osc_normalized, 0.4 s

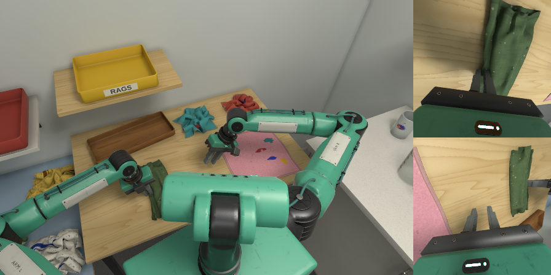R 456 -240 75, 9 45 -89, 14 88 46, 24. L 493 16 15, -4 -23 -97, -14 -96 24, 8. Base. Camera -78 112 921, 57 -36 -74, -53 -85 1

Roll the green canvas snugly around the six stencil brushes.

[0.000, -0.002, -0.001, 0.000, 0.000, 0.000, 0.56, -0.007, -0.018, 0.001, -0.002, -0.009, 0.001, 0.89, 0.000, 0.000, 0.000]
